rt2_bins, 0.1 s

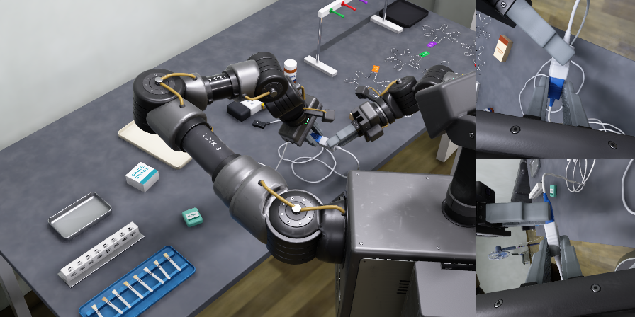R 520 171 162, -40 81 -43, 43 -24 -87, 14. L 536 215 167, 35 -40 -85, -75 43 -51, 19. Camera -678 279 1262, 72 7 -70, 9 -100 -1

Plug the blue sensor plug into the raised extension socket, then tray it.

0 128 128 128 128 128 128 254 128 129 128 128 128 128 255
